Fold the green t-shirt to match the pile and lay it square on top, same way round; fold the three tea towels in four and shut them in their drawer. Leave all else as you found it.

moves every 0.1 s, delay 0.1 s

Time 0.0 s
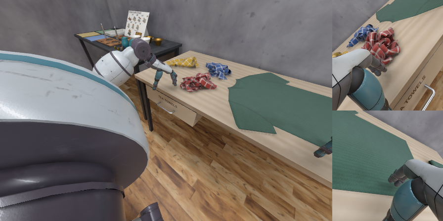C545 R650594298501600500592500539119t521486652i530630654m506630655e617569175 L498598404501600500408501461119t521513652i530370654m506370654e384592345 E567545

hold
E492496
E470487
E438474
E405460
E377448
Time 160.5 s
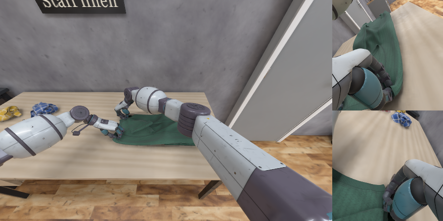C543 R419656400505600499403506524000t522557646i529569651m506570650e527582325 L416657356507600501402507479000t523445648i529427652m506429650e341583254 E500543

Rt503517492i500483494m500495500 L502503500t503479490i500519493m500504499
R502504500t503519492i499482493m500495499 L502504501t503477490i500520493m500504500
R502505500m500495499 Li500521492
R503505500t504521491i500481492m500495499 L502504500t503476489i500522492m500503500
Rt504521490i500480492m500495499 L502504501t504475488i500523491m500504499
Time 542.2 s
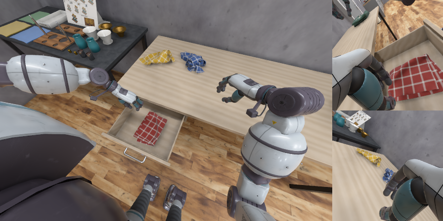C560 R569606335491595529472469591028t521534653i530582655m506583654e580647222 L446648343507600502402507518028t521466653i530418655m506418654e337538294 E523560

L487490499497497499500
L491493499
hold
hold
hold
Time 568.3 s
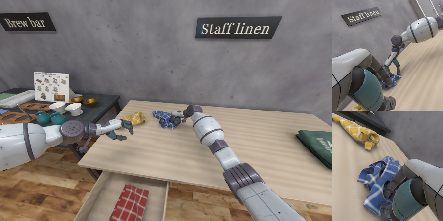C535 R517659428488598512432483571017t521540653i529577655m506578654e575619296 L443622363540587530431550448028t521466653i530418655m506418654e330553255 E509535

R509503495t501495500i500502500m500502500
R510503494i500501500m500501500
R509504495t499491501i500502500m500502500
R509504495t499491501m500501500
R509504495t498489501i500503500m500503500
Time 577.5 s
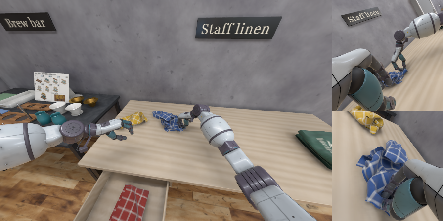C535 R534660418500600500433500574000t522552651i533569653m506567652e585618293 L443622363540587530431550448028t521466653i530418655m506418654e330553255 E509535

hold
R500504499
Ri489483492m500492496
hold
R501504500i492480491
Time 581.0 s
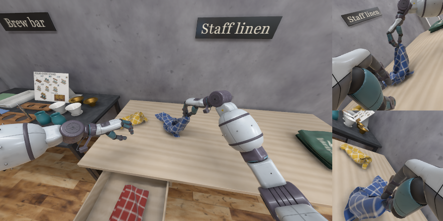C535 R536612398484597519435475572000t517555650i532567654m505568654e604621280 L443622363541587530431550448028t521466653i530418655m506418654e330553255 E509535

R503477487502499503500
R504477488502499502500
R503479489502499502500
R503480490502499502500
R503486491502499502500
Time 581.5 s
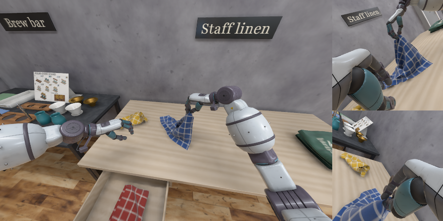C535 R538600392479595523435469569000t517555650i532567654m505568654e607620278 L443622363540587530431550448028t521466653i530418655m506418654e330553255 E509535

R502490494
R501495497
R500497499
hold
hold
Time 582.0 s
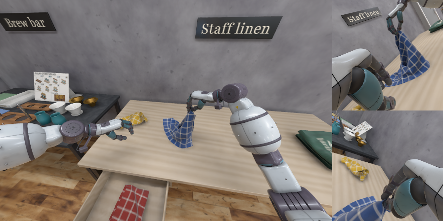C535 R538596389478594525435467568000t517555650i532567654m505568654e608620278 L443622363540587530431550448028t521466653i530418655m506418654e330553255 E509535

R500500500500500501500
hold
hold
hold
hold
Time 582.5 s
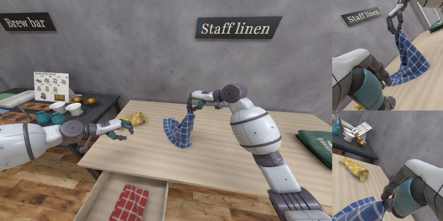C535 R538596390477594525435466568000t517555650i532567654m505568654e608620277 L443622363540587530431550448028t521466653i530418655m506418654e330553255 E509535

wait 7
R505501501
R511502503500500499500
R518504504499500499500
R522505505499501499500
R525507506499501499500
R526508506499501499500
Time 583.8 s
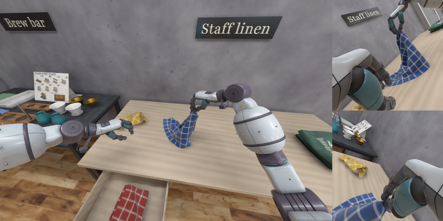C535 R546598391478595524435468569000t517555650i532567654m505568654e612619276 L443622363540587530431550448028t521466653i530418655m506418654e330553255 E509535

R527509506498501499500
R526509506498501499500
R525510506499501499500
R524511506499501499500
R523512506499501498500
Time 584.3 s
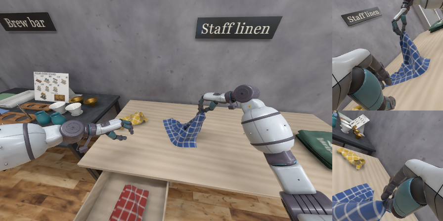C535 R560603395480596522436471571000t517555650i532567654m505568654e616618273 L443622363540587530431550448028t521466653i530418655m506418654e330553255 E509535

R523512507499502498500
R523514507498502499500
R523516507498502499500
R522516506499502498500
R521517506499502498500
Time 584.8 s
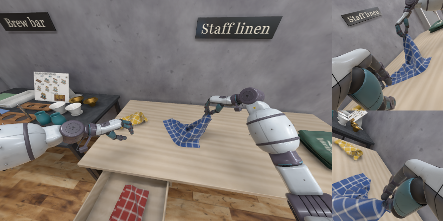C535 R573611398483597519438474574000t517555650i532567654m505568654e619616272 L443622363540587530431550448028t521466653i530418655m506418654e330553255 E509535

R521518506499502499500
R520520506499502499500
R520521506499502498500
R520520506499502498500
R519520505499502499500
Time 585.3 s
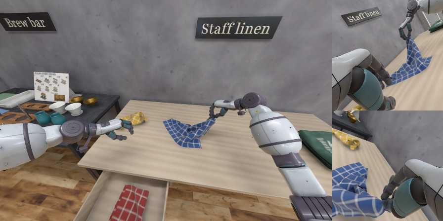C535 R584621401486597517439478576000t517555650i532567654m505568654e620617270 L443622363540587530431550448028t521466653i530418655m506418654e330553255 E509535

R519520505499502499500
R518521505499503499500
R517521504499503499500
R516522504499503499500
R516521504499503499500
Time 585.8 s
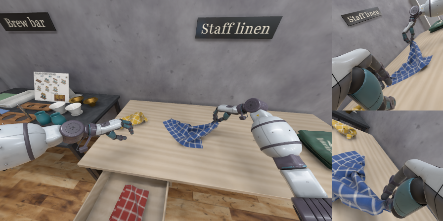C535 R594632404488598516443480579000t517555650i532567654m505568654e621617269 L443622363540587530431550448028t521466653i530418655m506418654e330553255 E509535

R514520504
R512518503500502499500
R509514502500502499500
R506510501
R503505501500501499500
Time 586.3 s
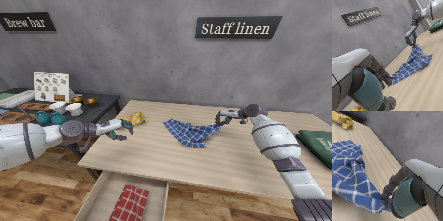C535 R600642405489598515445482582000t517555650i532567654m505568654e620618268 L443622363540587530431550448028t521466653i530418655m506418654e330553255 E509535

hold
hold
hold
hold
hold
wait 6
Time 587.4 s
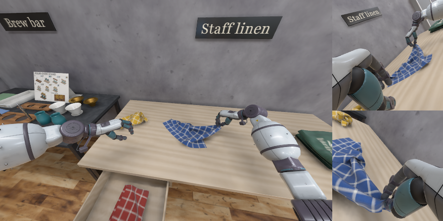C535 R601642406490598515446482582000t517555650i532567654m505568654e620618268 L443622363540587530431550448028t521466653i530418655m506418654e330553255 E509535

hold
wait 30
R500500501500499500500 L504501499499499501500t500503500i500497500m500497500
R500500502500498500500 L508502499499497501500t500505500i500495500m500495500
R501500503 L510501500500497501500
R501500503500499501500 L510501499499497501500
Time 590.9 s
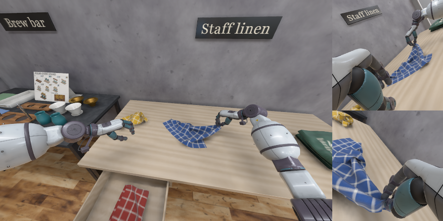C535 R601642406490598515444482581000t517555650i532567654m505568654e620618269 L445623363539587530432549446035t521470653i530414655m506414654e331553257 E509535

R500500503 L509501498499497501500
R500500503500499500500 L507501499500497501500
R500500502500498500500 L507501499500498500500e501500506
R500500502 L508501499499498500500
R501501502500499500500 L508500500499497501500
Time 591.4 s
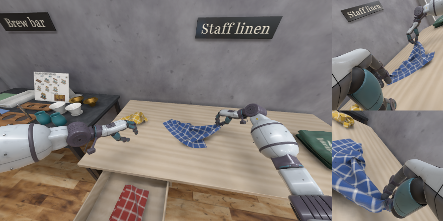C535 R601642408489598514442482580000t517555650i532567654m505568654e619617271 L449623362537588531434548443038t521471653i530413655m506413654e331553259 E509535

R501500503500499500500 L508501499499497501500
R500500502500499500500 L507501499500498501500
R499500502500499500500 L507501499500498501500
R500500505501497500500 L516502499498495501500
R501500509501495500500 L528504499497491503500
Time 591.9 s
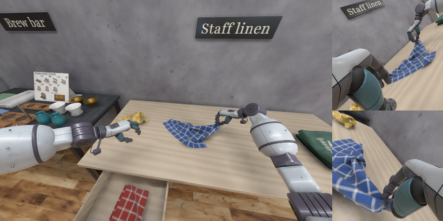C535 R601643409488598514441482578000t517555650i532567654m505568654e618615273 L454624362533589531436546438038t521471653i530413655m506413654e333558262 E509535

R502502512500494500500 L536506499497488504500
R502503513500494500500 L538506499497487504500
R501501513500494500500 L538505499497487503500
R500501512500495500500 L538505499497487503500
R500501512501495500500 L538506500497486503500
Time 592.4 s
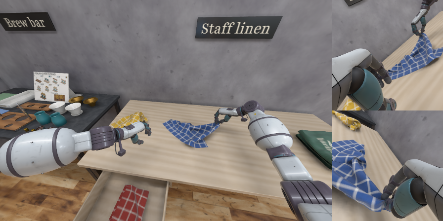C535 R601643415486598513432481571000t517555650i532567654m505568654e615609283 L472627361522593531449538423038t521471653i530413655m506413654e344577277 E509535

R501501512501495500500 L538507500496485503500
R501501513500495500500 L539507501495485503500
R500501513500495500500 L538507502495485503500e550536538
R500501513501495500500 L538508502496486503500e553533537
R499501513501496500500 L537508502496486503500e556531534
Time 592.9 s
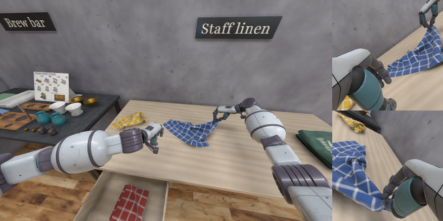C535 R601644422485598513426480564000t517555650i532567654m505568654e609601293 L491631362511596527471529409038t521471653i530413655m506413654e368598296 E509535

R499502512500496500500 L535508503495486503500e556528530
R500499511500496500500 L532505504496487503500e552521526
R499500508500497500500 L526506502497490503500e543516520
R499502506500498500500 L518506501498493502500
R499499504500498499500 L511502501499496501500
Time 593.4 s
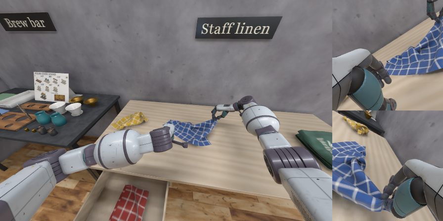C535 R601645427483598512422479559000t517555650i532567654m505568654e604592302 L507634363502598522492522403038t521471653i530413655m506413654e391609307 E509535

L505500500
hold
hold
hold
hold
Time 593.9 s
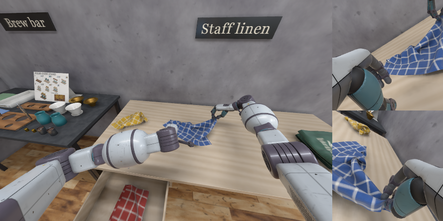C535 R601644428483598512421480558000t517555650i532567654m505568654e603590303 L509635363501598521494521402038t521471653i530413655m506413654e394610308 E509535

hold
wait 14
R500496500 L504501500499498500500
R499490500 L510502500499497500500
R499485500 L516502500498496500500
R499482499 L520503500498494500500
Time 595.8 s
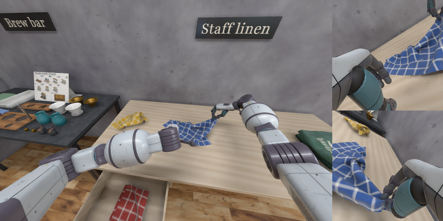C535 R600642428484598512421480558000t517555650i532567654m505568654e605590302 L512635363501598520497520402038t521471653i530413655m506413654e399612310 E509535

R499480499501500501500 L523503501498493501500e533506511
R498480498 L524504501498493501500e535505511
R497481498 L525504502498492500500e536506509
R497482498 L524505502497492500500
R498482499 L524504503498492500500
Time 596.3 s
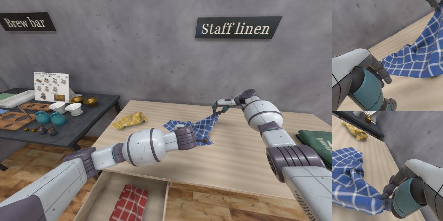C535 R599631427483598513421479558000t517555650i532567654m505568654e608591300 L524637364499599515510515402038t521471653i530413655m506413654e418616314 E509535

R498483498 L524504503498492500500
R497484498 L525505503498492500500
R497486498 L524505504498492500500
R497486498 L524505505498492499500e533501503
R497487498 L523505505498492499500
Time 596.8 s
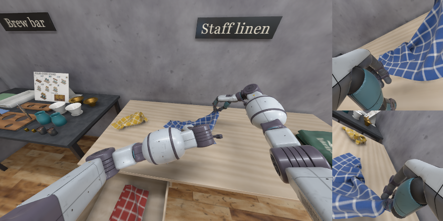C535 R598623426483598513421479558000t517555650i532567654m505568654e610590299 L537640365497599510525510404038t521471653i530413655m506413654e437618316 E509535

R497488498 L521504505498493500500
R498491498 L519504505499494500500
R498494498 L514503504499495500500
R498496499 L509502502
L505501501500499499500
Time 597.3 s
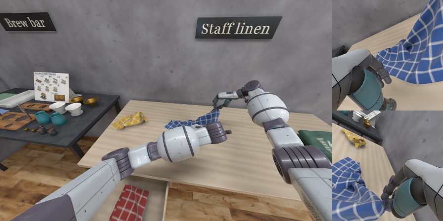C535 R597618425483598513421479558000t517555650i532567654m505568654e611590298 L546642368497600506536507407038t521471653i530413655m506413654e449619316 E509535

hold
hold
hold
hold
hold
hold
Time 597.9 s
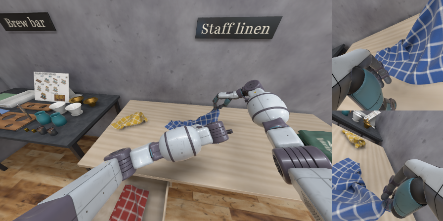C535 R597617425483598513421479558000t517555650i532567654m505568654e611590298 L547642368498600506537506407038t521471653i530413655m506413654e450619316 E509535

hold
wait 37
Re510494497
Re517488494
Re518486494
Re516485495
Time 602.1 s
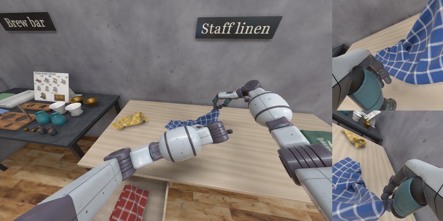C535 R596617425483598513421479558000t517555650i532567654m505568654e616586297 L547642368498600506537507407038t521471653i530413655m506413654e449619316 E509535

Re515485495
Re514483496
Re513483496
R500500499e512483497
Re511483497
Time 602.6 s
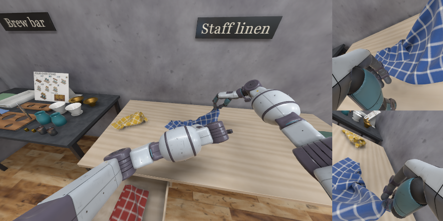C535 R597617425483598513421479558000t517555650i532567654m505568654e623577295 L547642368498600506537506407038t521471653i530413655m506413654e449619315 E509535

Re509482498
Re508482499
Re507482500
Re507482500
Re506481500
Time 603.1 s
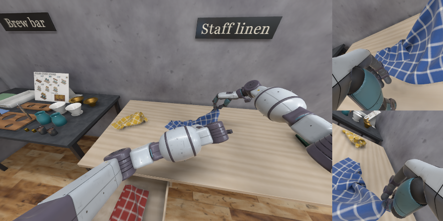C535 R597617425483598513421479558000t517555650i532567654m505568654e628568294 L547643368498600506537506407038t521471653i530413655m506413654e449619315 E509535

R500500500e505481501
Re503481501
Re502482501
Re502481502
R500501499499500500500e501482502
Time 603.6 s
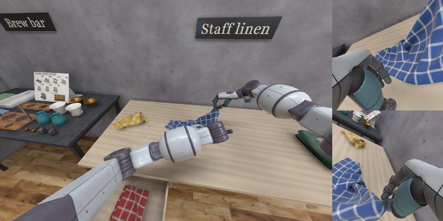C535 R597617425483598513421479558000t517555650i532567654m505568654e629557295 L547643368498600506537507407038t521471653i530413655m506413654e450619316 E509535

R500500500e500487502
L500499501
hold
hold
hold
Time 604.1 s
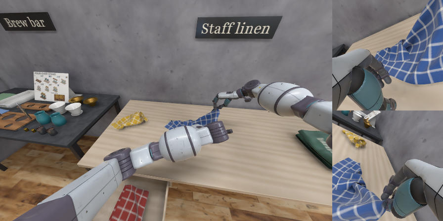C535 R597617425483598512421479558000t517555650i532567654m505568654e629554296 L547642368498600506537506407038t521471653i530413655m506413654e449619315 E509535

L504500502500499500500
L509500505500497500500t500501500i500499500m500499500
L516501507500496500500e519494502
L520502509500496500500
L522503510499495500500
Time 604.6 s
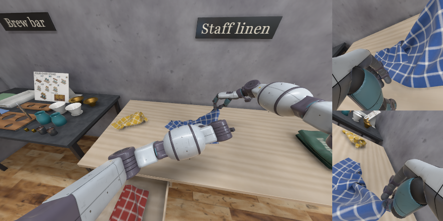C535 R597617425483598512421479558000t517555650i532567654m505568654e629554296 L553643371497600506541506409039t521472653i530412655m506412654e457617316 E509535

L523504511499494500500
L523504511500494499500
L523504511500495499500e527491500
L522506510500495499500e525486504
L522505511500494499500e524481507
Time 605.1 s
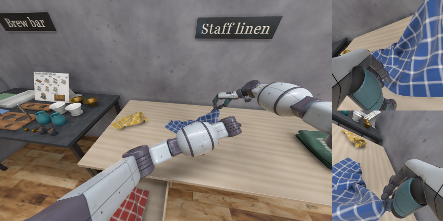C535 R597617425483598512421479558000t517555650i532567654m505568654e629554296 L566645377497600503551504414039t521472653i530412655m506412654e473612317 E509535

L522506511500494499500e524479508
L522506511500495499500e524478507
L521507511500495499500e524478505
L521508510499495499500e526478503
L521510510499495499500e527479501
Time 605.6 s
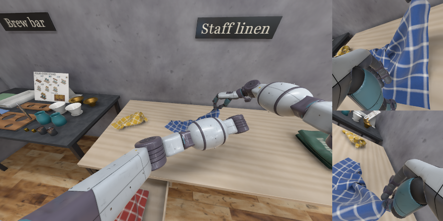C535 R597617425483598512421479558000t517555650i532567654m505568654e629554296 L577649382498600501560502420039t521472653i530412655m506412654e487600319 E509535

L521511510499495498500e528480499
L518510509500495498500e526480498
L515508508500496499500e523481497
L511507506500497499500e518486497
L508505504500498499500e513491497
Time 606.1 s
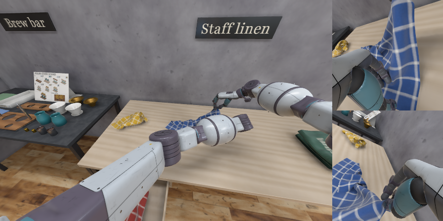C535 R596617425483598512421479558000t517555650i532567654m505568654e629554296 L587655387500600499566500425039t521472653i530412655m506412654e501590318 E509535

L504502502e506496499
hold
hold
hold
hold
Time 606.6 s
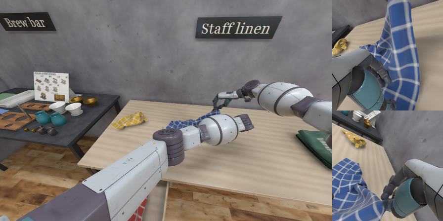C535 R597617425483598512421479558000t517555650i532567654m505568654e629554296 L588655387500600500567500425039t521472653i530412655m506412654e502589317 E509535

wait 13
L502499499
L503497497e500494502
L505496495500501500500e500492504
L506496494e501492502
L508498493499502499500e504494501
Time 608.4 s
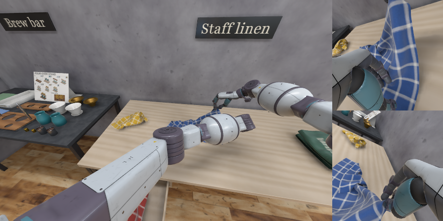C535 R597617425483598512421479558000t517555650i532567654m505568654e629554296 L589654386500600500566500425039t521472653i530412655m506412654e503587318 E509535

L510497495e505492500
L511500498500502500500e511490498
L512502501500502500500e515491495
L511503503500502500500
L507505503500502500500
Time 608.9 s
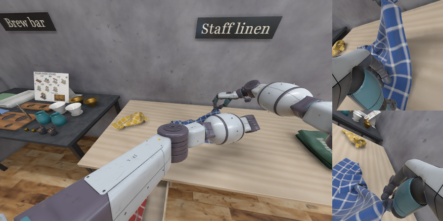C535 R597617425483598512421479558000t517555650i532567654m505568654e629554296 L595654384501600499563499423039t521472653i530412655m506412654e508583316 E509535

L503507503
L501508502
L500508501
L500506501
L500503501
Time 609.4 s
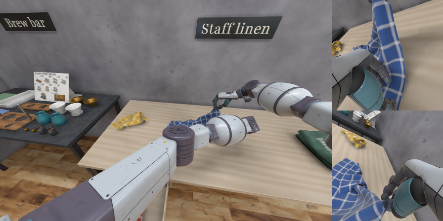C535 R597617425483598512421479558000t517555650i532567654m505568654e629554296 L596658385500600499562499422039t521472653i530412655m506412654e511584314 E509535

hold
hold
hold
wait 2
L500502500
L500505500
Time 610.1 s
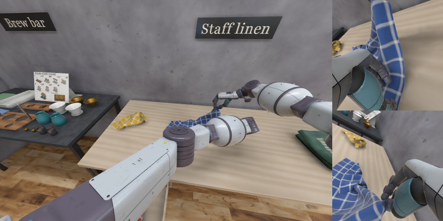C535 R597617425483598512421479558000t517555650i532567654m505568654e629554296 L596659386501600499562499422039t521472653i530412655m506412654e511584314 E509535

L500507499
L501505499
hold
hold
L500504500t501501500
hold
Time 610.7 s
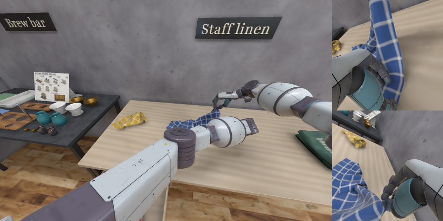C535 R597617425483598512421479558000t517555650i532567654m505568654e629554296 L597660386501600500562500422040t521472653i530412655m506412654e512584314 E509535

Li499500499
Lt501501500
L500503500
Lt501502501
hold
Li501500501
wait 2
Lt501502500
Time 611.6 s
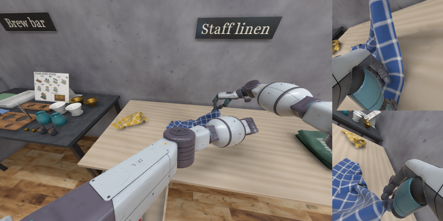C535 R597617425483598512421479558000t517555650i532566654m505568654e629554296 L596660386501600499562499422039t521472653i530412655m506412654e511584314 E509535

Lt501499500i500502500m500502500
Lt501494499i500504499
L501503500499500500500t501482496i500511497m500505498
Lt503469491i500519495m500509497
Lt504465487i499522493m501512496
L500501500i499516495m501510498
L500501499t502484494i500513496m500507499
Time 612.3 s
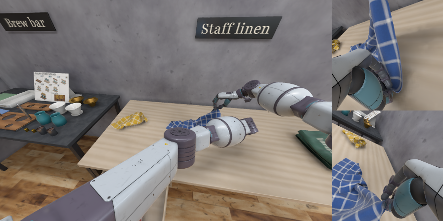C535 R597617425483598512421479558000t517555650i532566654m505568654e629554296 L596661385501600499562498422000t523447647i529428651m506424651e512584313 E509535

L500502499t502487496i500512497
L500503500t501492498i500510498m500501501
Lt500497500i500508499m500500502
Lt500499501i500506499m500499502
Lt500502502i500503500m500498502
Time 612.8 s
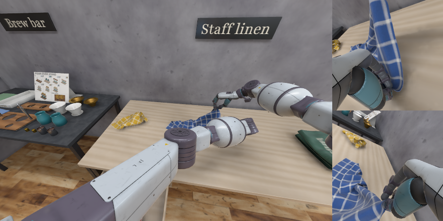C535 R597617425483598512421479558000t517555650i532566654m505568654e629554296 L597661386501600499562499422000t522447649i530428653m506428652e512585313 E509535

Lt500509503i500497501m500496502
Lt499513503i500493502m500494502
Lt499513503i500492502
L500504500t500512503i500492502m500495502
L499504501t500505501i500496501m500499501
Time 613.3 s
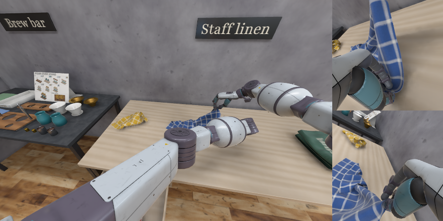C535 R597617425483598512421479558000t517555650i532566654m505568654e629554296 L597660386501600499562499422012t521458652i530426654m506424654e512584313 E509535

L499504501t501497500i500501500
Lt501490498i500505499m500502499
Lt502484495i500509497m500504498
L500503500t502481494i500512496m500506498
Lt503476490i500516494m500509497
